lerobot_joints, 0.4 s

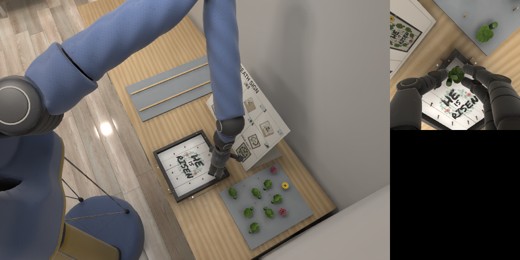R joints 122 55 119 121 33 -9 -46, 106 -745 71, 0 0 -100, -87 50 0, 29, tips 0 -26 176, 15 25 178, -15 24 178. Torso joints 843. Base. Camera -342 -615 1187, 50 -3 -87, -9 -100 -2
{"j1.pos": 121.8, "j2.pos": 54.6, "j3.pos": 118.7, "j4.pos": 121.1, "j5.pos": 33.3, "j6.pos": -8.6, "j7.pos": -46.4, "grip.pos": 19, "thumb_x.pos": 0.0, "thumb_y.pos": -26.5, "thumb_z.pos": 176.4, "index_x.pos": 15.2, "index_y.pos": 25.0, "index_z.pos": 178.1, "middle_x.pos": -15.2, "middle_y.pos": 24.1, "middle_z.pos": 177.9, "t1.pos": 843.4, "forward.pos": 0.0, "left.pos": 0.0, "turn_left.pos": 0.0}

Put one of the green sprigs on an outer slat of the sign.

{"j1.pos": 117.0, "j2.pos": 48.9, "j3.pos": 125.6, "j4.pos": 127.4, "j5.pos": 33.6, "j6.pos": -14.0, "j7.pos": -82.7, "grip.pos": 9, "thumb_x.pos": 0.0, "thumb_y.pos": -20.1, "thumb_z.pos": 174.9, "index_x.pos": 15.2, "index_y.pos": 19.5, "index_z.pos": 176.6, "middle_x.pos": -15.2, "middle_y.pos": 20.2, "middle_z.pos": 176.9, "t1.pos": 842.5, "forward.pos": 0.0, "left.pos": 0.0, "turn_left.pos": 0.0}
